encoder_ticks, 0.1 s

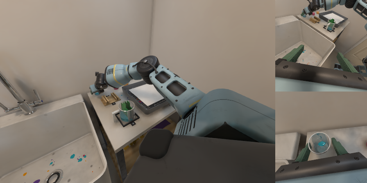R joints -42 143 47 63 -104 31 58, 786 -423 30, 72 -17 -68, -23 -97 0, 68. L joints 76 30 -17 126 -90 86 -11, 448 86 165, 14 -86 -50, -99 -17 1, 110. Torso joints 333. Base. Head -58 32. Camera 186 -76 405, 46 -72 -52, -84 -54 0
1573,3673,2579,2761,865,2404,2708,68,2914,2389,1850,3476,1022,3030,1919,110,333,0,0,2048,1393,2408

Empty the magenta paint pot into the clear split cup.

1573,3672,2579,2761,866,2404,2708,68,2915,2389,1849,3476,1022,3030,1919,110,333,0,0,2048,1394,2409
